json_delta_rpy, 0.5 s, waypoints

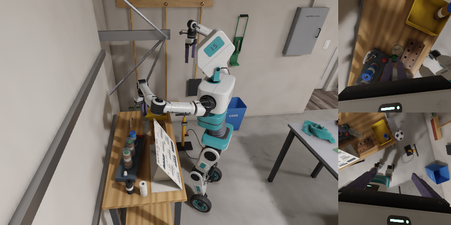R 329 -189 541, 0 0 -100, 0 -100 0, 128. L 509 253 212, 0 0 -100, -45 -89 0, 13. Base. Camera -220 1298 1105, 36 -74 -57, -89 -45 1

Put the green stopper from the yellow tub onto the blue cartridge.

{"right": {"position": {"x": -0.2, "y": 0.0, "z": 0.1}, "rotation": {"roll": -0.1, "pitch": 0.0, "yaw": 0.0}}, "left": {"position": {"x": -12.2, "y": 155.5, "z": 10.5}, "rotation": {"roll": 0.1, "pitch": 0.3, "yaw": 24.2}, "grip": 0.00}}
